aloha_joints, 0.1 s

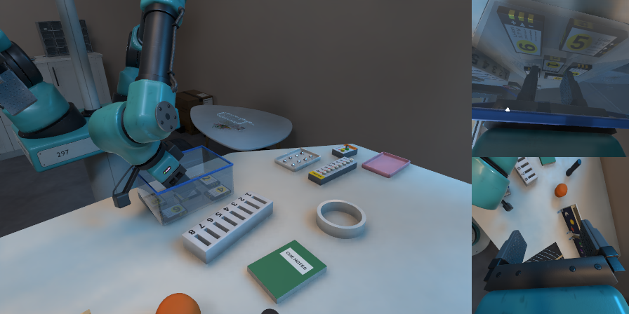R joints -3 16 115 -1 16 103, 600 -275 300, 54 31 -78, 83 -35 44, 94. L joints -25 64 85 128 -68 -34, 570 -28 42, 5 53 -85, -100 9 1, 40. Camera 1059 -303 383, -66 60 -45, 68 73 -3
[-0.437, 1.124, 1.477, 2.230, -1.185, -0.590, 0.43, -0.048, 0.278, 2.004, -0.012, 0.287, 1.805, 1.00]

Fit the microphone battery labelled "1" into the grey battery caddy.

[-0.438, 1.129, 1.471, 2.231, -1.196, -0.588, 0.43, -0.048, 0.278, 2.004, -0.011, 0.287, 1.803, 1.00]
